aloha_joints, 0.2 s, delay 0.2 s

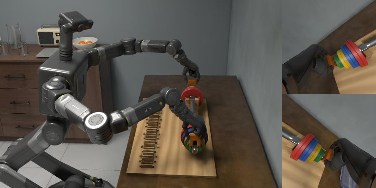R joints 89 44 -66 78 62 -73 31, 663 -281 155, -2 1 -100, 100 2 -2, 22, tips 15 25 123, 14 79 124, 7 45 63, -10 43 56, -22 42 51. L joints 99 49 -84 78 71 -66 34, 657 315 155, -3 -2 -100, -100 -4 3, 22, tips 15 -25 123, 14 -79 124, 6 -45 63, -10 -43 56, -22 -41 51. Torso joints 192. Base. Camera 615 -1563 951, -12 90 -42, 99 11 -3
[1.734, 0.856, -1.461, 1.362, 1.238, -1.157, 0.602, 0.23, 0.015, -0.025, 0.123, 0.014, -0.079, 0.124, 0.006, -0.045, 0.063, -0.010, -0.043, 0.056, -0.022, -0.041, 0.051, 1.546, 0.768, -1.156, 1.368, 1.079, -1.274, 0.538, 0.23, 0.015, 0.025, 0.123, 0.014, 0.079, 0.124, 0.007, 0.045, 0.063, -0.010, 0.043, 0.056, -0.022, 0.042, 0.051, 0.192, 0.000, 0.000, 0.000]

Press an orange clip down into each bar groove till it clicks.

[1.700, 0.867, -1.516, 1.379, 1.217, -1.082, 0.641, 0.07, 0.020, -0.064, 0.106, 0.024, -0.022, 0.098, 0.006, -0.045, 0.063, -0.010, -0.042, 0.056, -0.022, -0.041, 0.051, 1.504, 0.784, -1.199, 1.385, 1.060, -1.201, 0.569, 0.07, 0.019, 0.062, 0.107, 0.023, 0.024, 0.100, 0.007, 0.044, 0.063, -0.010, 0.043, 0.056, -0.021, 0.041, 0.051, 0.192, 0.000, 0.000, 0.000]
